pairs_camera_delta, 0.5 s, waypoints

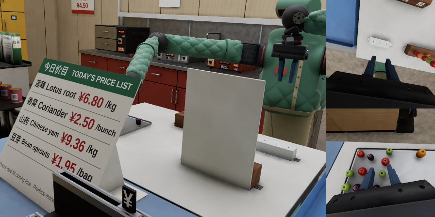R -276 16 1363, -70 58 41, 33 -25 91, 36. L 437 -106 1116, -5 96 28, -78 -21 59, 28. Base. Camera 476, 5 -96 -28

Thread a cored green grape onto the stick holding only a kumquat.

R: position x=-5 y=+41 z=+10 rotation rx=+0.0 ry=-0.3 rz=+0.0 | L: position x=+0 y=+0 z=+0 | base forward=+0 left=+0 turn_left=+0.0
